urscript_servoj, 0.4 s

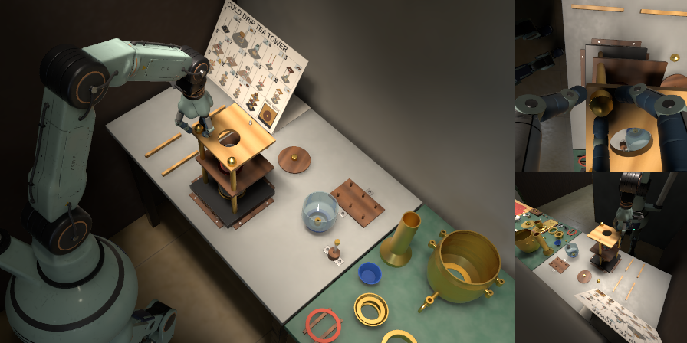R joints 15 16 107 2 51 35, 437 -112 1030, 1 0 -100, 63 -77 0, 36, tips 0 -26 147, 22 13 146, -22 13 146. Torso joints 290. Base. Camera -377 -677 2256, 51 24 -83, 43 -90 1
servoj([0.2535, 0.2719, 1.8617, 0.0435, 0.8845, 0.6050])
rq_move(191)
set_thumb([0.000, -0.026, 0.147])
set_index([0.022, 0.013, 0.146])
set_middle([-0.022, 0.013, 0.146])
set_torso([0.290])
set_base([0.000, 0.000, 0.0000])

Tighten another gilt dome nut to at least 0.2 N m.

servoj([0.2524, 0.2716, 1.8616, 0.0401, 0.8861, -0.3099])
set_index([0.022, 0.012, 0.147])
set_middle([-0.023, 0.013, 0.146])
